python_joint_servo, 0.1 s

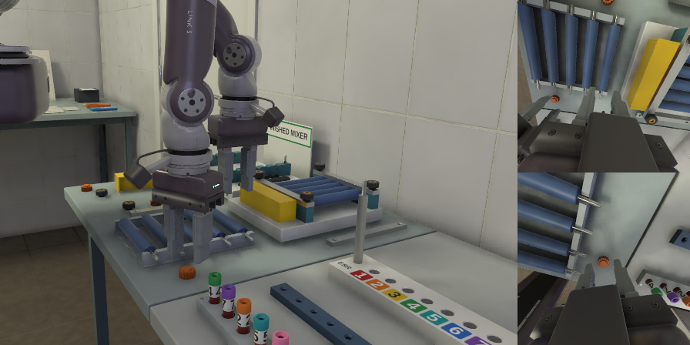R joints 17 25 61 97 -4 -3 -42, 304 -261 43, 0 0 -100, 50 -87 0, 37. L joints -43 62 14 60 0 44 133, 438 -164 102, -1 0 -100, 100 0 -1, 31. Torso joints 849. Base. Camera 43 -875 339, 51 82 -25, 85 -52 3
right.servo_j([0.290, 0.442, 1.068, 1.686, -0.076, -0.060, -0.736])
right.gripper.move(0.037)
left.servo_j([-0.756, 1.079, 0.253, 1.053, 0.000, 0.760, 2.326])
left.gripper.move(0.031)
torso.move(0.849)
base.move(0.000, 0.000, 0.000)

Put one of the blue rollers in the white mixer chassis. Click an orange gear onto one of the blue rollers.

right.servo_j([0.290, 0.445, 1.064, 1.689, -0.083, -0.058, -0.728])
left.servo_j([-0.758, 1.076, 0.254, 1.057, -0.001, 0.758, 2.328])
